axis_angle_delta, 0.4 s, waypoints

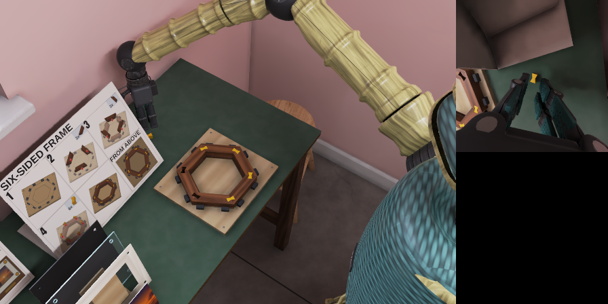R 875 -347 70, -15 17 -97, 65 -72 -22, 22. Base. Camera 291 537 1314, 20 -56 -81, -94 -34 0

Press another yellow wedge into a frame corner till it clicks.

position: 0.4 0.3 -1.8; rotation: 0.00 -0.96 -0.28 0.4
base: 0.0 0.0 0.0
